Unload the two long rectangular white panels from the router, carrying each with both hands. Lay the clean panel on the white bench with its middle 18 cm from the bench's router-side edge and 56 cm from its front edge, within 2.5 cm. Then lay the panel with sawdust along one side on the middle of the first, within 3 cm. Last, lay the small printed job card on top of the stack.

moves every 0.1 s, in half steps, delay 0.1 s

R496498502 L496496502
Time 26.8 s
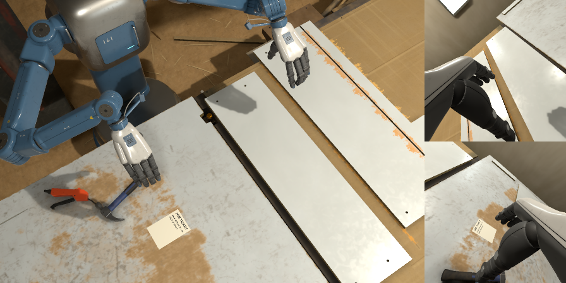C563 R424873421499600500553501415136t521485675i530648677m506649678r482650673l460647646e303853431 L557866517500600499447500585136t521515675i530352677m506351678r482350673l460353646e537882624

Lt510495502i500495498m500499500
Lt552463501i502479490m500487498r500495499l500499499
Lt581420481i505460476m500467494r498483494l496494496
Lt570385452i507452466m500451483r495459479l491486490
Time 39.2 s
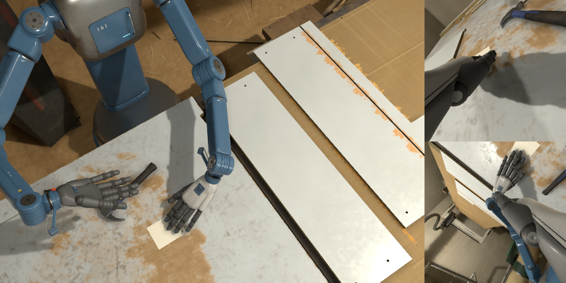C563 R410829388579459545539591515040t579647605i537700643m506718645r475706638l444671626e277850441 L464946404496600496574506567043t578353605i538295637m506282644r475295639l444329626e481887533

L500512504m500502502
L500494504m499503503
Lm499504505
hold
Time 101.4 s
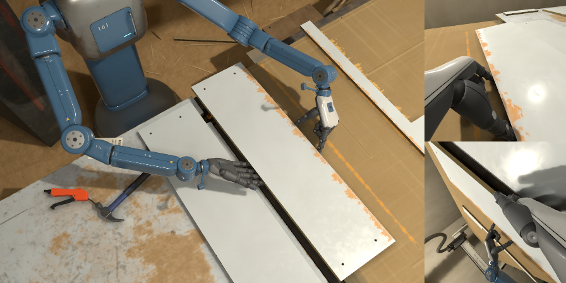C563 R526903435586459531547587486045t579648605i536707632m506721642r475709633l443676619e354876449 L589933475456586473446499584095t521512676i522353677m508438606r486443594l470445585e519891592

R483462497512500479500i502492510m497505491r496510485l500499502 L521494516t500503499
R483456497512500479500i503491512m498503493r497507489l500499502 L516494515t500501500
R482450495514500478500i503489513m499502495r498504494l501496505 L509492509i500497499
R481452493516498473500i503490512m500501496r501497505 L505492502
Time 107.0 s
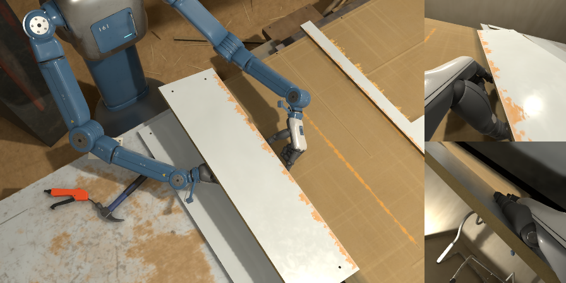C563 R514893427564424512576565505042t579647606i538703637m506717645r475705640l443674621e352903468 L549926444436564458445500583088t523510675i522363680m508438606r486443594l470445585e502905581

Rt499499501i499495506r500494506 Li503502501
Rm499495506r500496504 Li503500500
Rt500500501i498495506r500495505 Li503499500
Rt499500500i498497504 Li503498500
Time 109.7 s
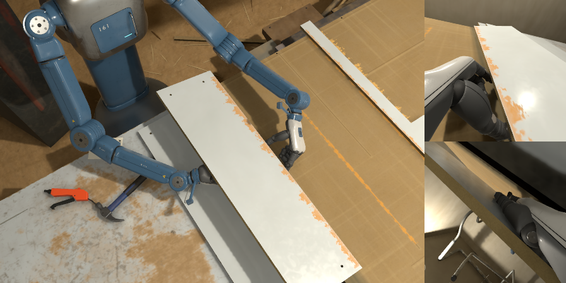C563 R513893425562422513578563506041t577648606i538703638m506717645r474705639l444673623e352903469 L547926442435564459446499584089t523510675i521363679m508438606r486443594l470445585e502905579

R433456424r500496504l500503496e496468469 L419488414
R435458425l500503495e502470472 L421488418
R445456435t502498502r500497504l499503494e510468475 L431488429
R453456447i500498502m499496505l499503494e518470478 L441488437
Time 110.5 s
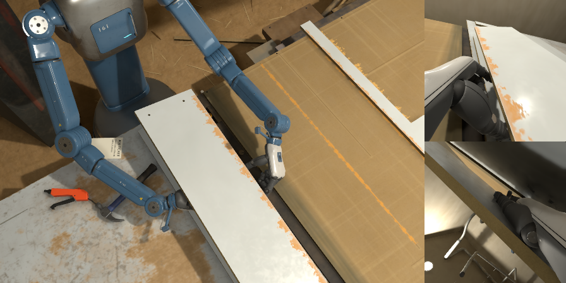C563 R490893398561422512578562507042t579648605i539704637m506718644r475706638l444675619e341896459 L524927415435564459446499584089t523510675i523362679m508438606r486443594l470445585e492904562

R504460505497498493500l500500502 L489490496508500485500
R511466513495498494500t500499502r501495505l500498504 L497494504510502480500
R511470513495498494500m500495506r501494506l500499502 L500496504510502480500i501500500
R511476510495498494500r501495505 L503498505510502480500
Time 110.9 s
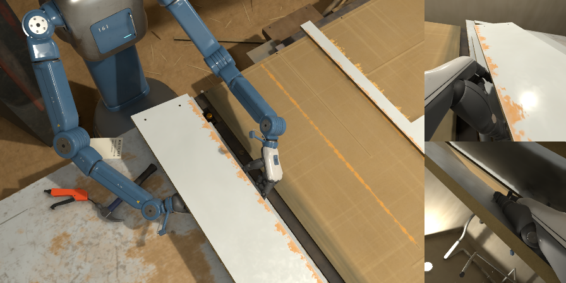C563 R488894396562423513577563506042t580647606i538704637m505718644r475706638l443675620e341895458 L522928413441572463446499584088t522510675i522363679m508438606r486443594l470445585e492903560

R511478510496498495500t501499501r501496504 L504498505510500480500
R511478510494498496500t502499501m501495506 L505496506509500482500i502499500
R510476511494498496500i500497504r500495505 L506494508507502486500i502499500
R510476511494498496500t503498501 L509490509505502491500
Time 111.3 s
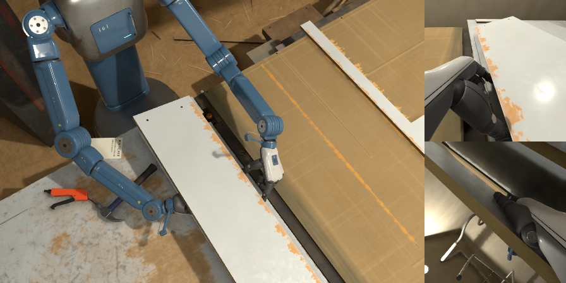C563 R489897397564424514576565506043t580647606i538704637m505719644r475706637l443675620e341895458 L524930414449580468446500584088t522510675i522363679m508438606r486443594l470445585e494902561

R512476512494498496500 L511492510
R514476511494498496500t501498501 L512492512501500497500
R514476511494498496500t500499501m501494507r500494506l500499501 L513494514501500497500
R511474510494498496500t500499501r500494507 L511494513501500497500
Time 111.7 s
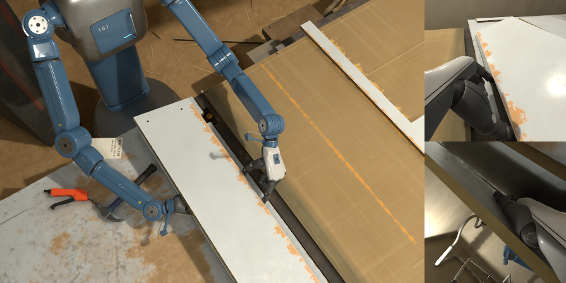C563 R490901398567427516573568504044t580647605i538705636m506719643r475707637l443675620e342895458 L527930416452582470447500585089t523510675i523362679m508438606r486443594l470445585e495901561

R511470508494498496500t500500501m501493507 L508494512501500497500
R511470508495498498500t500500501m501492508r500493508l500497503 L504494509501500497500i500499500
R509474509495498498500r500493508 Li499500500
R504472505494500501500t501499501m501493507r500493508 Li499500500
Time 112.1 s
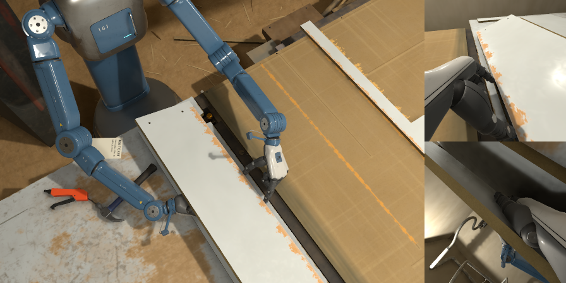C563 R491903398569430518571570503042t578648606i538704638m506718645r475706638l443674621e343894457 L530930418454584471447500585089t524510675i523362679m508438606r486443594l470445585e497900562

R496468500491500504500i501497503
R480466492490500507500i501497503m501494506r501495506l500499501 L496496502i500497499
R465468481491500509500t502499500m501494506 Li499492498
R455474475491498509500t502499500i500498501m501494506r501496504l500501499 Li499491498
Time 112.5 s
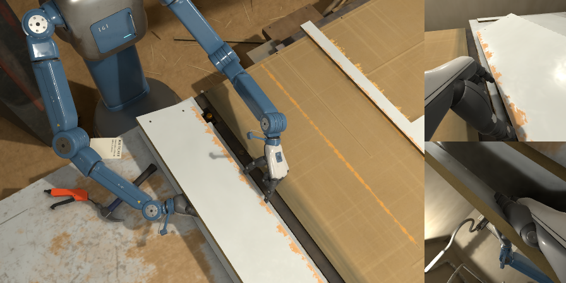C563 R490901398571433520569573500040t578648606i538702639m507716647r474704640l443673622e339892455 L530931418453584471447500585090t524510675i522361679m508438606r486443594l470445585e497900562

R449476471489498510500t503499500i500499500r501497503 Li499493498
R448482470488500512500i500502498r501498502 Li500498499
R450484473489500514500i500503497m500499502r500503497e466462470
R458484478489500514500t503497501i500503498m499505496r499505494e473460471 Lt500501500
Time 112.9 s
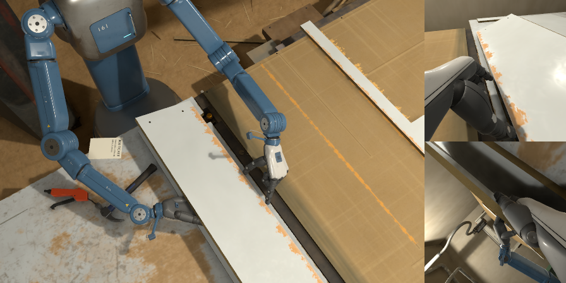C563 R479899391575438523564577498036t578649604i538702639m507710652r476700645l443674621e328887449 L530931418454584471447500585093t525511675i521354677m508438606r486443594l470445585e497900562

R465482481487500515500t504497503m499507493 Lt497504500
R474482488485498516500t503497504m499506494r500503497 Lt496505500
R480480492483496515500t502497505
R486482493485498514500t499499503m500501499 Li500494498
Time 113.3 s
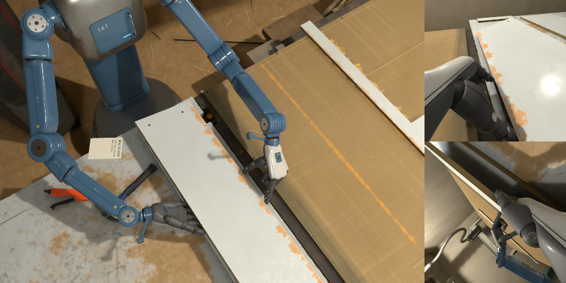C563 R472898386581446525556582494043t581647604i538706635m506717646r475705639l443674621e321881446 L529931418454584471447500585096t522515675i521357678m508438606r486443594l470445585e497900562

R486482493486500513500t498501500i500496504 Li500493498
R487484495489500514500t500500499i501495506m500501499
R487484495489498514500t498501499i501494507m500500499 Li500497499
R486486493492498511500
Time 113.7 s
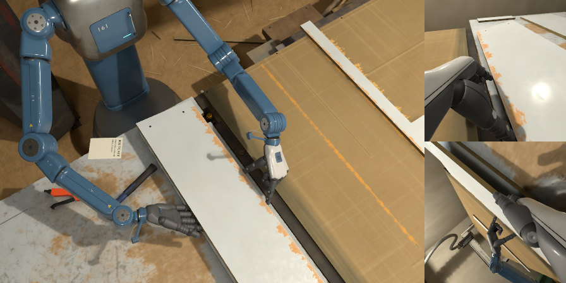C563 R469897385585457530548587487045t580647606i537708633m506719644r475707637l443675620e316874442 L530931418454584471447500585100t521516675i521351676m508438606r486443594l470445585e497900562

R482490491494500505500i502493508l501498503 Lt501500500
R480492490496500502500i502492509m500500501r500498501 L499496503t502500500i501501500
R480492490496500502500m500499502
R482490491498500501500l501495506 Li501501501
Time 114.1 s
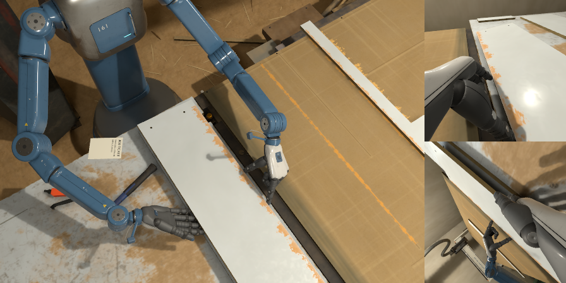C563 R464897382588465532542589483043t579647606i539704637m506720642r475708636l443678616e312869440 L530930418454584471447500585100t519516675i521351676m508438606r486443594l470445585e497900562

R480494492498500501500i499500500r501498503l501496505 Lt504499501i502501501
R468498484500500500500i499503497r501498503l500500501
R458496478m502494507r501497504l499501498 Lt505499501
R461500479r500497504l499501498
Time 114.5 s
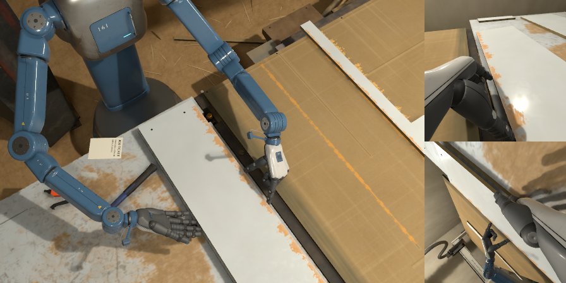C563 R461896379588467533540590482042t579647606i538702639m506719643r475708635l444673623e310867439 L530930418454584471447500585100t520516675i521351676m508438606r486443594l470445585e497900562

R466504481m500500499r500498502
R480502490r500499501l500501499
Rm499502498
L496496502i501501500
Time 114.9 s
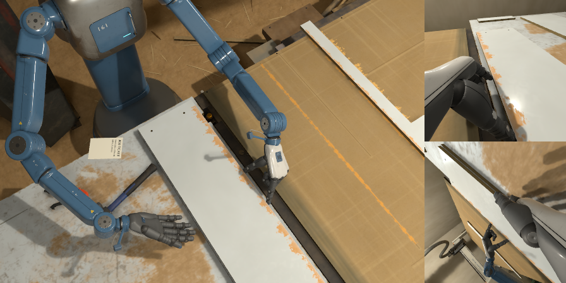C563 R455896375588466533541590483041t579647606i538703638m507717645r475705639l443674621e308868439 L530930418454584471447500585100t521516675i522351676m508438606r486443594l470445585e497900562

Lt504499500
hold
hold
hold
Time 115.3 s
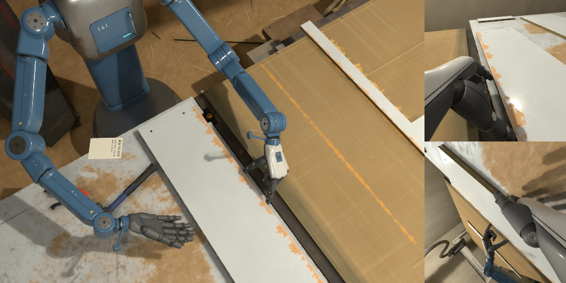C563 R454896375588466533541589483042t579647606i538703638m506718645r475705638l443675621e308868440 L530930418454584471447500585099t523515675i522352676m508438606r486443594l470445585e497900562

R499496503 L498496501t502500500
Lt501500500i500501500
hold
Lt500499500i499499500
Lt500497500
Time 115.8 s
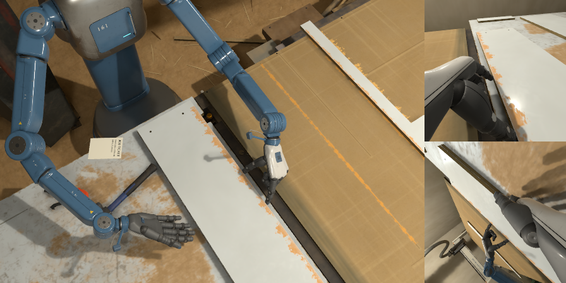C563 R454896375588466533541589483042t579647606i538703638m506718645r475705638l443675621e308868440 L530930418454584471447500585099t523515675i522353676m508438606r486443594l470445585e497900562

R499494503 L500494504t500496501
R492484502 L509474509t499498501
R483470501 L521450516t499502500
R479460501 L529432524t499503500
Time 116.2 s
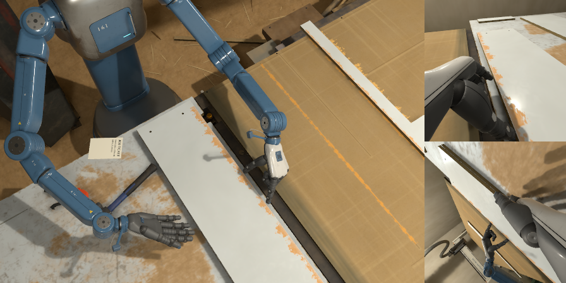C563 R453894375588466532541590483042t579647606i538703638m506718645r475705638l443675621e306867439 L531926419454584471447500585097t522513676i521352676m508438606r486443594l470445585e498899562

R478456504 L531430527
R476458505e481476493 L533434537
R470458503 L540438547
R466456507 L544442559
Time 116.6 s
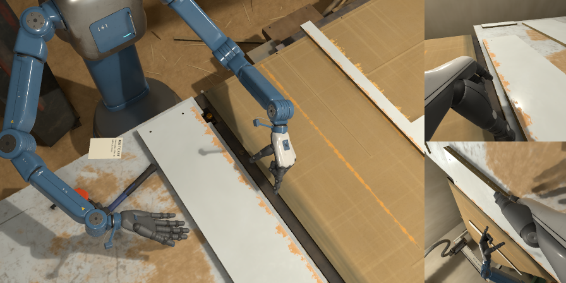C563 R449887375588466532541590483042t579647606i538703638m506718645r475705638l443675621e301863439 L537915425454584471447501585099t522515675i521352676m508438606r486443594l470445585e502896564

R462456509 L548442568
R459454511 L549442574
R459456511 L546446573e538476537
R471470509 L532462549
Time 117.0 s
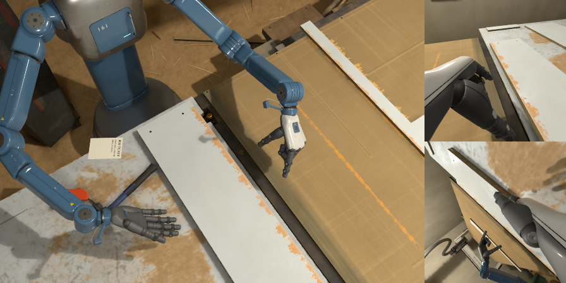C563 R440878377588466532541590483042t579647606i538703638m506718645r475705638l443675621e289857439 L548902440454584470446501584099t522515675i521352676m508438606r486443594l470445585e511893575

R487486506 L513484523
hold
L500500500
hold
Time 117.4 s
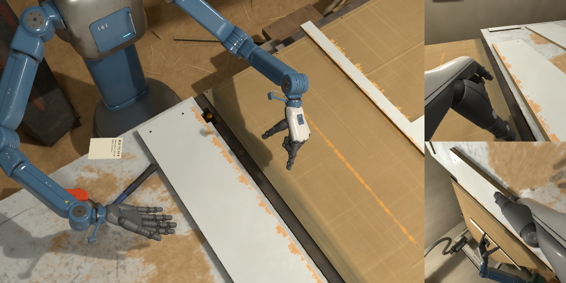C563 R438876377588466532541590483042t579647606i538703638m506718645r475705638l443675621e288856439 L550900442454584471447500585099t522515675i521352676m508438606r486443594l470445585e512892577

hold
hold
L500498504
R499496503 L501498506
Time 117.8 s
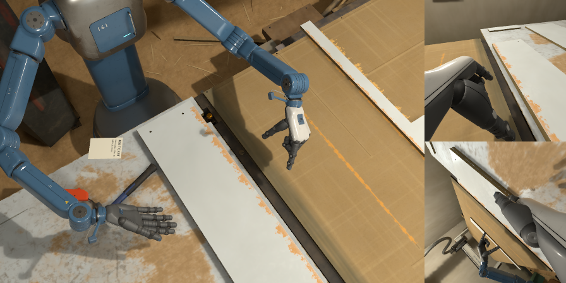C563 R438876377588466533541589483042t579647606i538703638m506718645r475705638l443675621e288856439 L550900443454584471447500585099t522515675i521352676m508438606r486443594l470445585e513892577

hold
R500496504
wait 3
Rt506497502i499498503m500499501
Rt528470518i497485516m500489511r501497504l500499501
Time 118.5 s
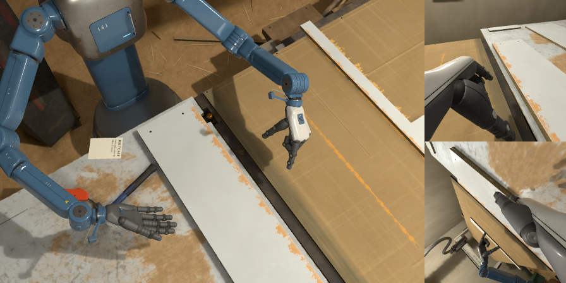C563 R438876378588466533541589483042t579647606i538703638m506718645r475705638l443675621e288856439 L550900443454584471447500585099t522515675i521352676m508438606r486443594l470445585e513892577

Rt529430545i495472526m500467525r503484515l503495507
Rt495392563i494460530m500453528r505467526l509486516
Rt432375553i495462522m500453518r505466523l512482518
Rt423408527i497475512m500468509r504463518l512483515
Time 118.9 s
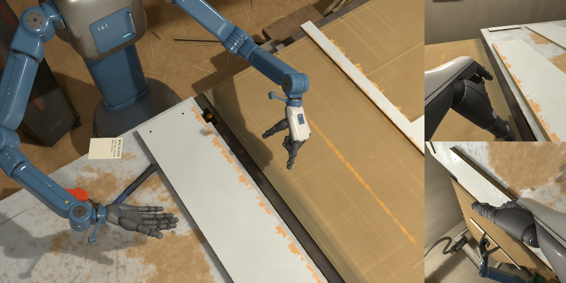C563 R438876378588466533541589483078t608581649i533675664m506685669r478688655l447669628e288856439 L550900443454584471447500585099t522515675i521352676m508438606r486443594l470445585e513892577

Rt441451504i499487505m500481503r502476509
Rt476480496m500491502r501486505l504493505
Rt488491497l502495503
hold
